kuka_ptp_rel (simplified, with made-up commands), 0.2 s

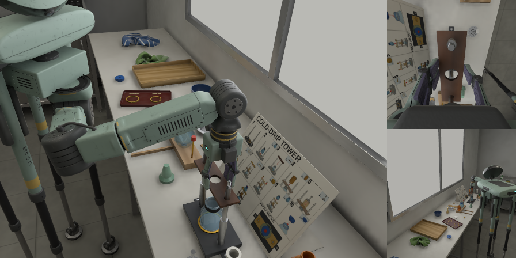R joints 53 106 -75 88 -74 105 -95, 750 -59 215, 0 0 -100, -71 -70 0, 53. Torso joints 611. Base. Camera 903 -628 785, -31 76 -57, 92 40 4

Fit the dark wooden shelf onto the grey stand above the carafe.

PTP_REL {A1 0.58, A2 -1.60, A3 -1.25, A4 1.79, A5 -1.27, A6 -1.60, A7 0.47}
GRIP(43.7)
